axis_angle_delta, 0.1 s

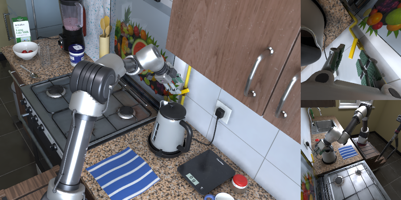R 939 168 273, 65 -11 -75, 67 54 50, 45. Camera 82 -618 1088, 52 58 -62, 79 -60 11

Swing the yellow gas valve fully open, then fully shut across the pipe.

position: 0.3 -0.1 -0.3; rotation: 0.44 0.02 -0.90 2.4
